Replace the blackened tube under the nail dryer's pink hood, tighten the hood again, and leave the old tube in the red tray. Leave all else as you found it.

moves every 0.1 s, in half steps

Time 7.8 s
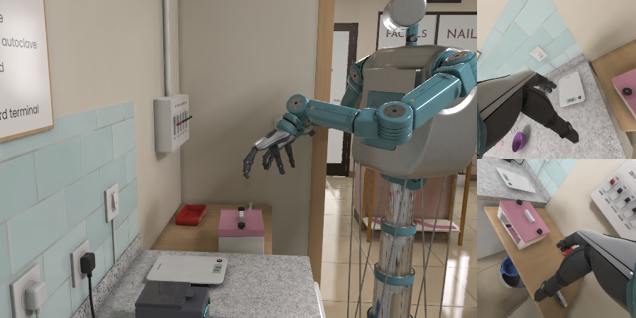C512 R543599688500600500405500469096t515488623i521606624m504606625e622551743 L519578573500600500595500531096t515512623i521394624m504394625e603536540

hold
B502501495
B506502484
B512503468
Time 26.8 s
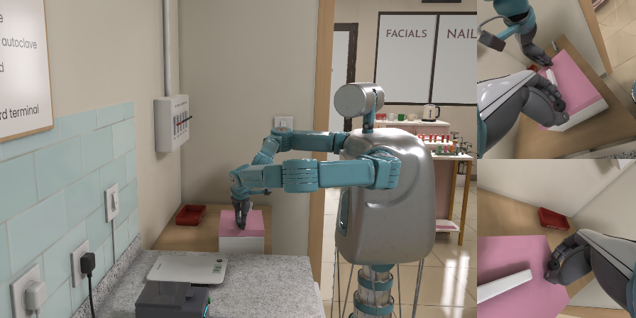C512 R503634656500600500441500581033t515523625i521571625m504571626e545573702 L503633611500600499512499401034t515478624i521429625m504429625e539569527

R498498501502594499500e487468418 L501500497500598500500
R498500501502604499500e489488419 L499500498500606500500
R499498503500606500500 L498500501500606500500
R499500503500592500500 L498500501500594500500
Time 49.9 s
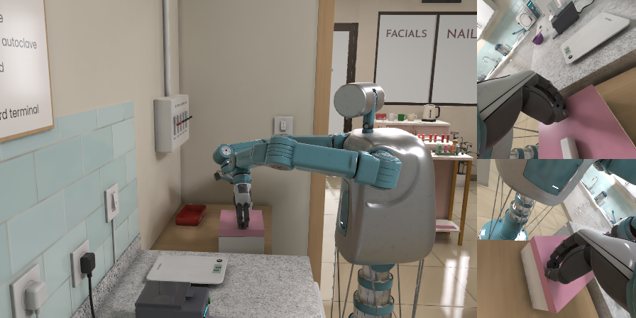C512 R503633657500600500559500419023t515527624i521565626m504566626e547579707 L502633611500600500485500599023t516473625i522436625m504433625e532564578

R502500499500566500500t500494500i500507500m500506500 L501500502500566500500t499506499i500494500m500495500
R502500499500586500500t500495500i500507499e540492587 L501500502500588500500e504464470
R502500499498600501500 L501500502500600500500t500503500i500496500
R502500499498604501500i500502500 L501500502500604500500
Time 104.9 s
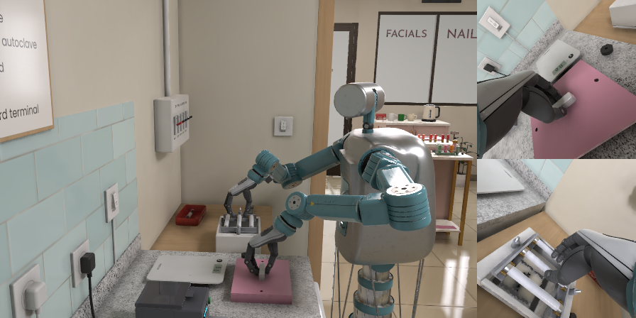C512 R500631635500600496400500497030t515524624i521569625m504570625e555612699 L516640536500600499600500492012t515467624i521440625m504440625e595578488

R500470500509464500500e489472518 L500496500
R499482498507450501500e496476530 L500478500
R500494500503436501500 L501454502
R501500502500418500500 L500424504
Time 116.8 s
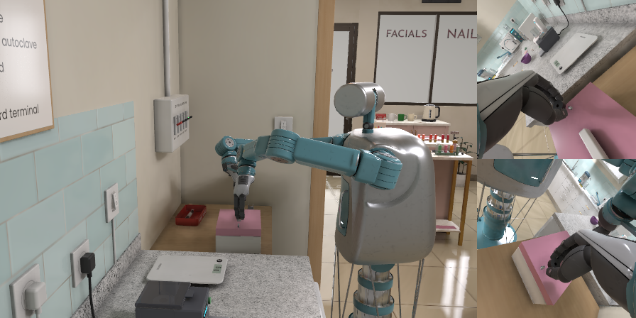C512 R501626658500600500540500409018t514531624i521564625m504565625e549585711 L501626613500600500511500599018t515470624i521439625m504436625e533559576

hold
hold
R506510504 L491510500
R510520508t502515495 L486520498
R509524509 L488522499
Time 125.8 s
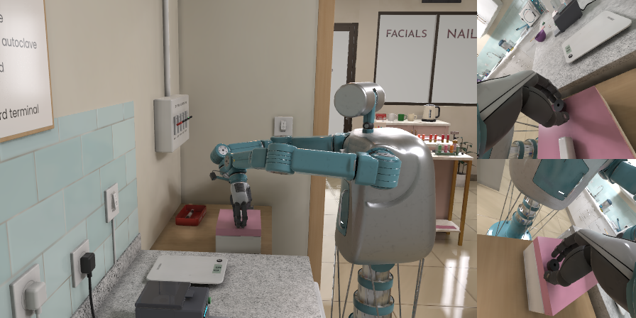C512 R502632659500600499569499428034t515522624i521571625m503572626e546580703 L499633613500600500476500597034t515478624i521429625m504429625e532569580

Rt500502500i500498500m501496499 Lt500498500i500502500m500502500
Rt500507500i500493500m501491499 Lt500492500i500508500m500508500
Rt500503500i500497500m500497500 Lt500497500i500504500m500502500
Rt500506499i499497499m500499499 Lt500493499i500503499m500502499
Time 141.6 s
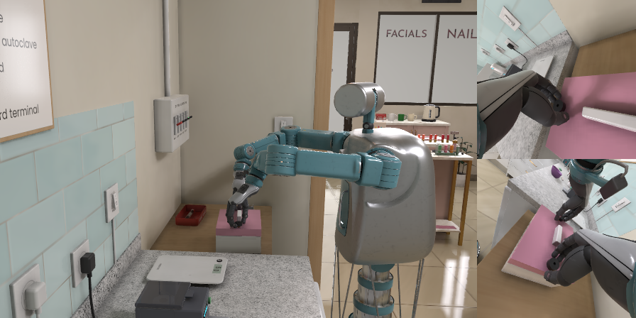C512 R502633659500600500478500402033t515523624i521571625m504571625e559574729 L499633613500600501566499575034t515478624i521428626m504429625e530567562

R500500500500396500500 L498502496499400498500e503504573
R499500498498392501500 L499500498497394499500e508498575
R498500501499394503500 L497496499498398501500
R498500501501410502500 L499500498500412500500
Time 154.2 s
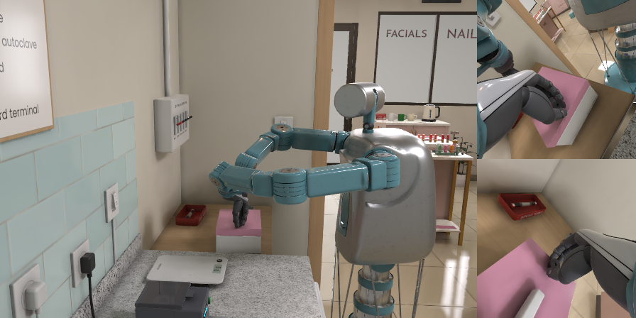C512 R500633658500600500502500600018t514531623i522562625m504564625e543569688 L500633612500600500448500415017t515469624i522437625m505436625e533580543

R499500503499590498500 L497500499500588500500
R501500502499566498500 L498500501498564501500
R501502502499534498500 L498500501498534501500
hold
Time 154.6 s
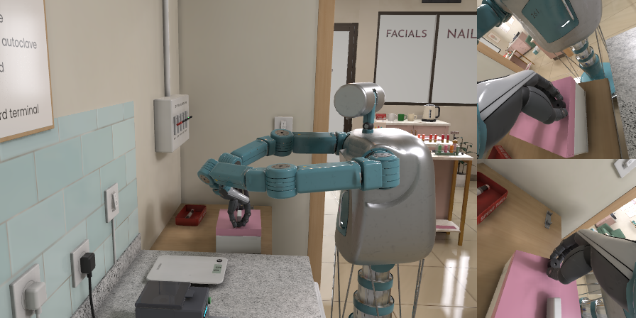C512 R500633659500600500547500588018t514531623i522563625m504565625e543573680 L500633612500600500415500448017t516470624i522438625m504437625e530581558

R500500500
hold
Rt505517495i499491497m501494498 Lt502481494i499512496m500507498
R500502500499498498500t502507498i499496499m500497499 L499500498500496500500t501492498i499505499m500503499
R502502499499494498500t500499500i500501500m500501500 L500500500500494500500t500501500i500499500m500499500
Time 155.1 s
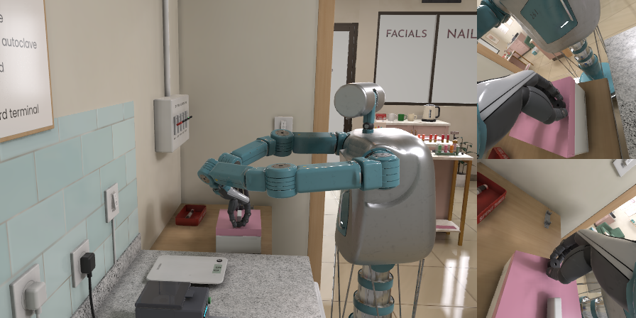C512 R500633659500600500547500588018t514531623i522563625m504565625e543573680 L500633612500600500415500447018t516470624i522437625m504437625e530581558

R502502499499490498500i500501500 L500500500500490500500t500501500
R502502499497486499500t500499500i500501500m500502500 L501500502500486500500t500502500i500499500m500499500e501494484
R501500497497470499500t500498500i500502500m500502500e500480513 L501500502500468500500t500502500i500498500m500498500
R501500497500450500500t500495500i500504500m500505500 L501500502500448500500t500504500i500495500m500496500
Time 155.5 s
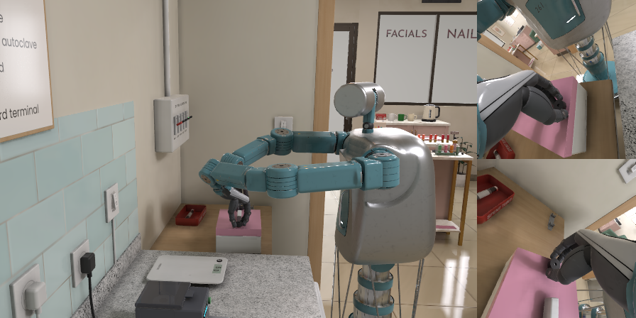C512 R500633659500600500536500593023t514529623i522565625m503567625e543571682 L500633612500600500422500437023t515473624i522435625m504435625e531580554

R503500497500424500500t500494500i500506500e504460538 L502502499500426500500t500506500i500493500m500494500
R502500499500406500500i499504500 L502500499500406500500t500504500i500495500
R502500499500398500500t501497501 L503500501500396500500e529480405
R502500499499398498500t501499501m501500500 L501500502501396502500
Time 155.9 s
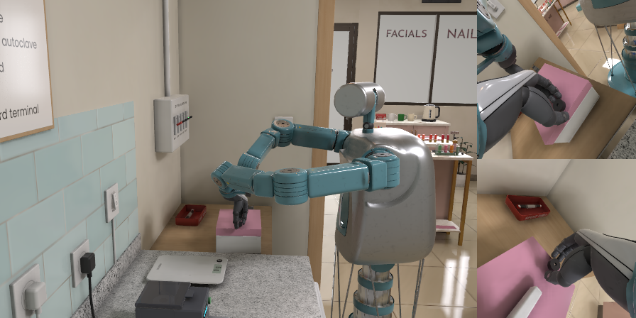C512 R501633658500600500475500597033t514523624i521570625m503571625e544563692 L500633612500600499474499404033t515477624i522429625m504429625e535579536

R502500499499406498500i500501500 L499500503503406501500e523452445
R502498499500416500500 L499498503503416501500
R502500499500424500500 L501498502502422499500
R502502499500428500500 L501500502502426499500
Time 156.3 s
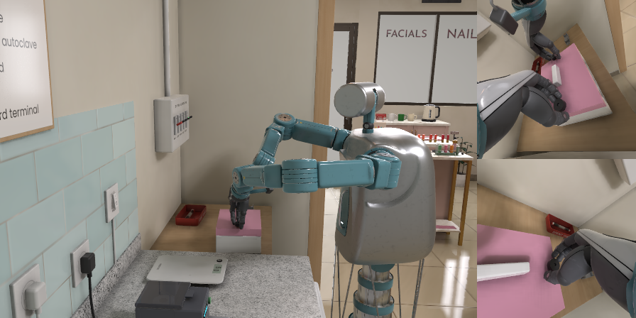C512 R501633658500600501423500563034t515522624i521571625m504571625e547559704 L500633613499600499535499406034t515477624i522429625m504429625e539569528

R502500499498428501500 L501500502501428497500e501502497
R502498499498428501500 L499500503500426500500e496538502
R503500501500418500500 L496500502500414500500
R501500502500404500500e538498568 L496498502501402502500
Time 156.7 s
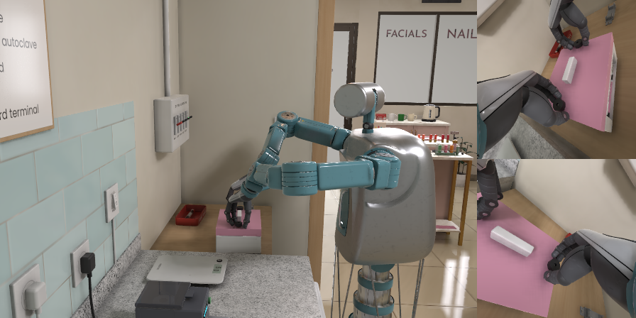C512 R501633658500600501401500514034t515522624i521571625m504571625e553558717 L501634613501600499578499438034t515477624i522429625m504429625e538572529

R502500504499402498500 L497498503501398502500
R502500504499406498500 L497498503501404502500
R501500502499414498500e521490528 L496500502500414500500
R499500503498426501500 L497500499500424500500
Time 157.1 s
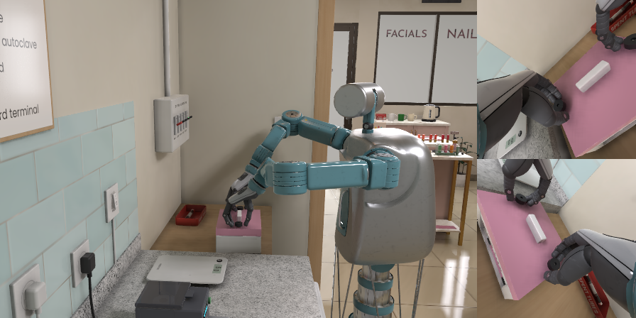C512 R502634658501600501410501456034t515522624i521571625m504571625e559558727 L500633613500600500600500493034t515477624i522429625m504429625e533574541

R498498501499434503500 L500500500498434501500e485496562
R498502501500438500500e500548515 L500504500497438499500
R498500501500432500500e500578520 L496500502500434500500
R501500502500426500500e495596509 L498500501500428500500e493488565
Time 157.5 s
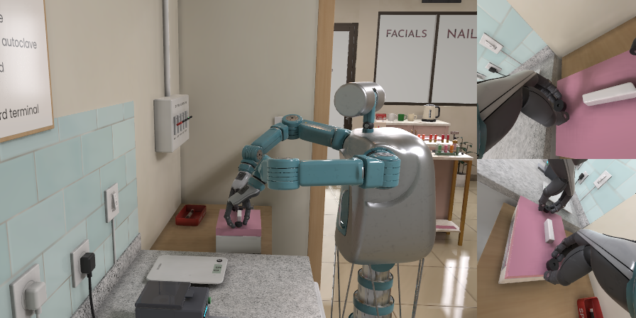C512 R502633658500600501445501416034t515523624i521571625m504571625e560565730 L500633613500600500589500546034t515477624i522429625m504429625e531574553

R502500504498420501500 L500502500500422500500e495472571
R500500504500408500500 L497498499500410500500e499466580
R498500501500398500500 L498500496499398498500e505470582
R499500498498392501500 L497498497498394501500e510472584
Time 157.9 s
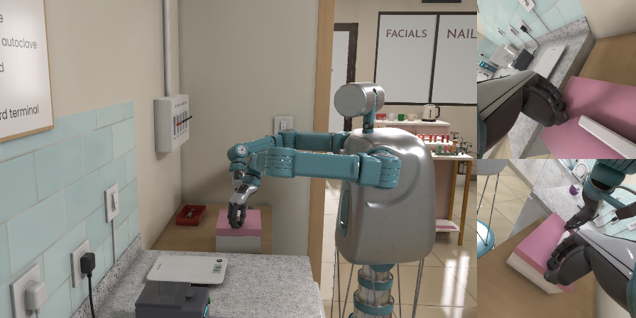C512 R502633659500600500506500400034t515523624i521571625m504571625e554578723 L499633613501600500544499590034t515477624i522429625m504429625e530568569

R500500500499394503500 L499500498498396501500e512486574
R500500500501410502500 L500498500500412500500
R498500501503432501500 L499498498500432500500e504532527
R498500501503462501500 L499500498500462500500
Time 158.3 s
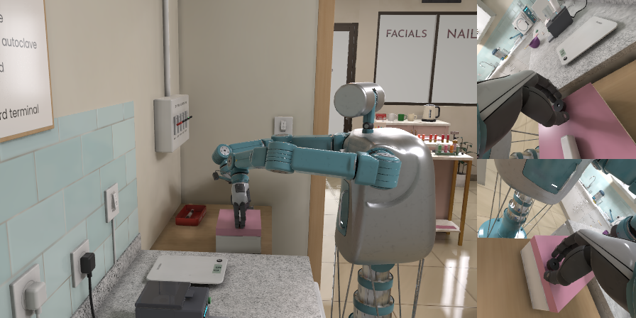C512 R502633659500600499564499423034t515523624i521571625m504571625e546580705 L499633613500600500482500598034t515477624i522429625m504429625e532569580

R498500501503486501500
hold
hold
R500500500500500500500t500501500i500501500 Lt500499500m500501500
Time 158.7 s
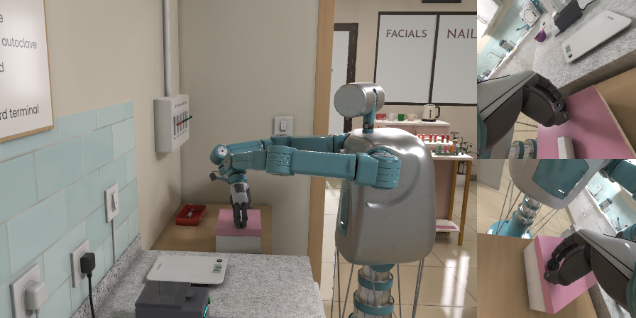C512 R502633659500600500569500427034t515523624i521571625m504571625e545579702 L499633613500600500476500597034t515477624i522429625m504429625e532571581

Rt500507500i500495500m500494500 Lt500493500i499506500m500506500
Rt500511500i500489500m500489500 Lt500489500i499511500m500511500
Rt500505500m500493500 Lt500494499i500504499m500502499
Ri500496500m500495500 Lt500501500i500501500m500501500
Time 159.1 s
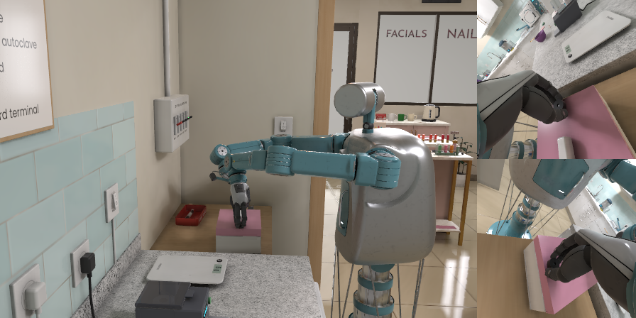C512 R502633659500600499569500427021t515529625i521564626m504564626e545579702 L499633613500600500476500597021t515471625i521435626m504435626e532571581

Rt501506498m500498499 Lt500493498i500505499m500503499
Rt501516495i499493497m500496498 Lt501484495i499512497m500507498
Rt502523492i499488496m500493497 Lt502476492i499516495m501509497
Rt502523492i499486495m500492496
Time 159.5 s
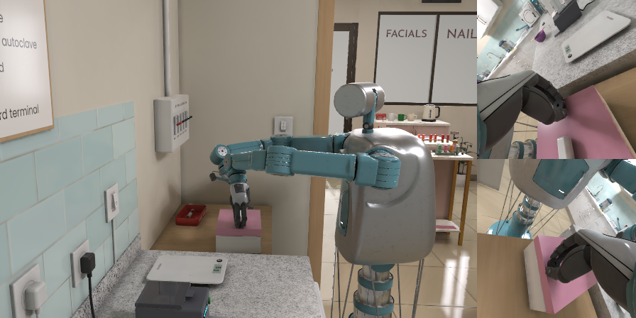C512 R502633659500600500569500427018t516531624i521564625m504564625e545580703 L499633613500600500476500597018t515470624i521437625m504436625e532571581

R500500500500516500500m500491496 L500500500500516500500
R500500500500542500500t500514496i500490497m500494498 L500500500500540500500e500468487
R500500500501570502500t501516495m500494498 L501500502500568500500
R500500500500592500500t501518494i499488496m501493497 L501500502500590500500
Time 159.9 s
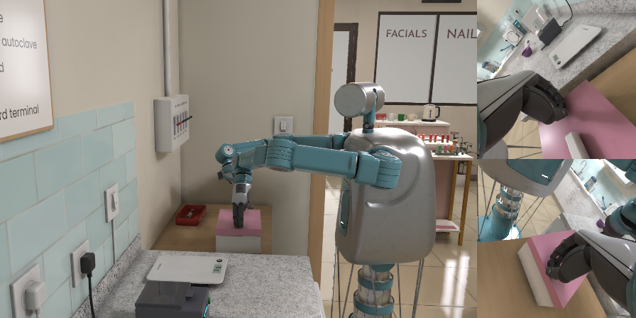C512 R502633659499600501540501408018t515531624i522564625m504564625e549580712 L499633613500600500511500599018t516469624i521437625m504436625e532566578

R499500498500606500500t501520493i499487496m501491497e551488597 L501500502500602500500e495460445
R497500499500612500500t501522492i499486495 L501500502500606500500
R497498499498604501500e543460564 L501500502500598500500
R497500499498590501500 L501500502502586499500
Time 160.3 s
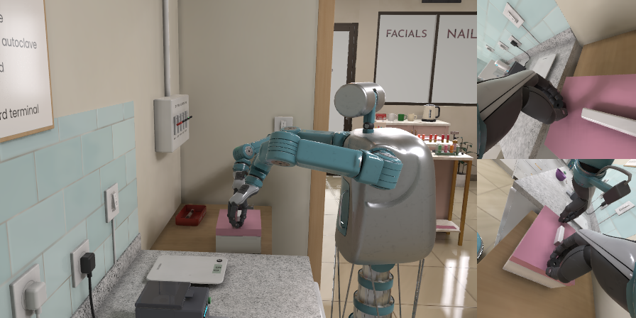C512 R502633659500600501468501405017t515531624i522563625m504564625e558575729 L500633613500600500574500568018t516469624i521437625m504436625e532559566

R497500499498580501500e517442518 L501500502501576497500
R498500501498576501500e510452508 L501500502500572500500
R498500501500574500500e507476506 L501500502500570500500
R498500501500574500500 L501500502500570500500
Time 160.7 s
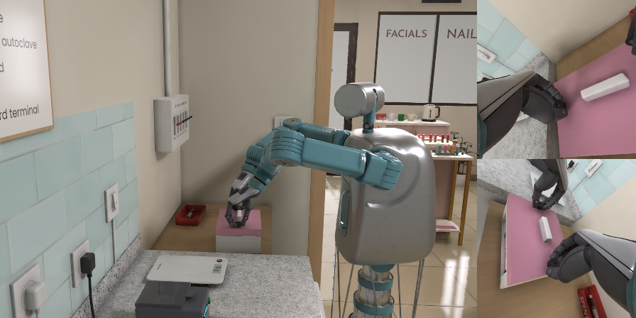C512 R502634658500600501424501435017t515531624i522563625m504564625e561567731 L500633614500600500598500522018t516470624i521437625m504436625e533556554

R498500501500582500500 L500500500500578500500
R496500502500592500500 L502500499499588498500
R496500502500600500500 L502500499499596498500e522502424
R496500502500604500500 L502502499501600497500e524492438
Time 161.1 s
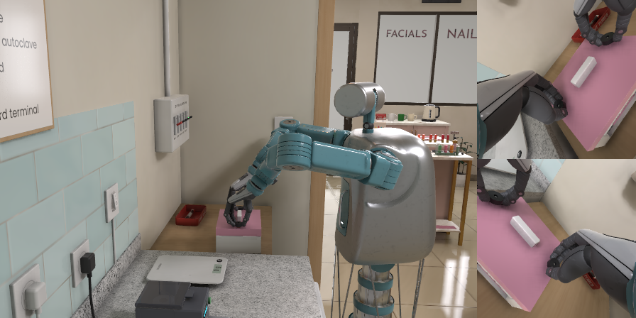C512 R502633658501600501401501486017t515531624i522563625m504564626e557567726 L500633613500600499595500467018t516470624i521437625m504436625e536556539

R496500502500598500500 L504502498502592499500
R497500503501580502500 L504502498502576499500
R499500503501566502500e475504450 L502502499500564500500
R499500503500562500500e486500469 L502502499499558498500e501504493
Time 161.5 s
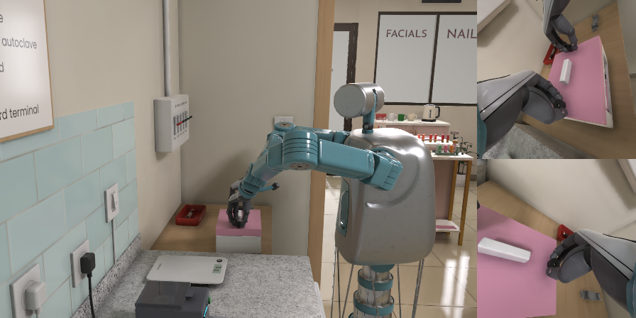C512 R501633658500600500410500543017t515531624i522562625m504564625e550569714 L501633613500600500562500421018t516469624i521437625m504436625e539554533

R499500503501562497500t503522492i499488496m500491496 L500500500500558500500e496546482
R499500503501564497500 L502502499500562500500e495580474
R499500503502564499500 L502500499500564500500e492592484
R499500503500570500500t502517494i498491497m500493497e485500443 L502500499500572500500e490594502
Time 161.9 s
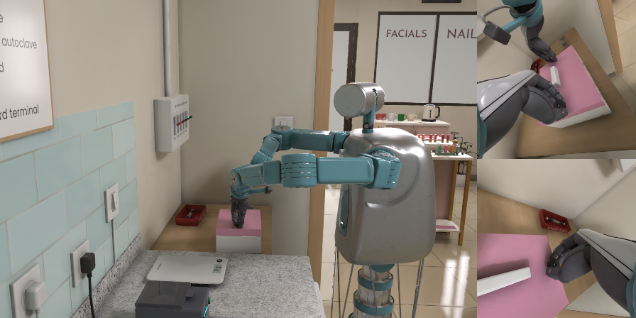C512 R501633658500600500438500578017t515531624i522562625m504563625e546571704 L501633613500600500524500403018t516469624i521437625m504436625e538567529

R502500504500588500500t502517495i498492498e483492431 L501500497500588500500
R502502504502602499500e487482420 L501502497500602500500
R502502504501608497500t502520494i499490497e492478416 L501502497498606501500
R503500501500602500500t502522492i500489496m501493497e496486425 L501500497501602502500
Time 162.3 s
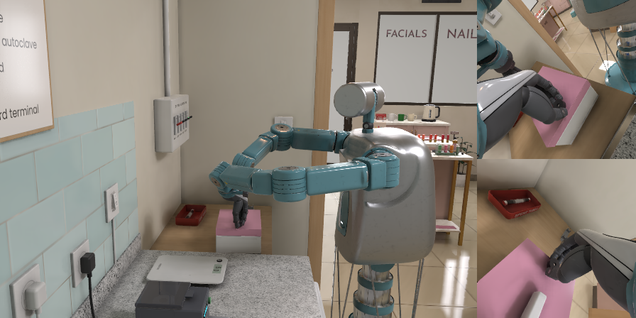C512 R501633659501600500501500600018t515530624i521563625m504563625e543568688 L500633612500600500458500409018t516469624i521437625m504436625e534578540

R502500499500586500500t502523492i500488496e498518448 L501500497500586500500
R503500501500562500500m500492497 L502500499498562501500
R503500501500534500500e499526489 L502500499498534501500
hold
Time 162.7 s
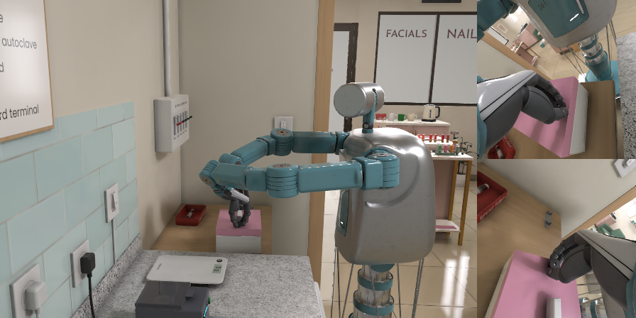C512 R501633659500600500547500588017t513531624i522562625m504564625e543572681 L500633612501600501422501438017t518469624i521438625m504437625e531579553

Lt498479493m500508497
hold
Rt505519494i499491497m501492497 Lt498482494i500511496m500507497
Rt502508498i499496499m500497499 Lt499492498i500504499m500503499
Rt500499500i500501500m500501500 Lt501500500i500499500m501500500
Rt500499500i500501500 Lt500501500m501499500
